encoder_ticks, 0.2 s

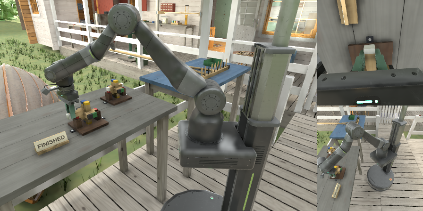R joints 1 55 62 0 63 129, 686 -69 931, 0 1 -100, 77 -64 0, 22. Torso joints 490. Base. Camera 231 778 1404, 4 -90 -44, -100 -5 0
2055,2670,2749,2053,2770,3514,22,490,0,0,2048

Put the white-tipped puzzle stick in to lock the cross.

2059,2666,2756,2050,2769,3511,0,490,0,0,2048
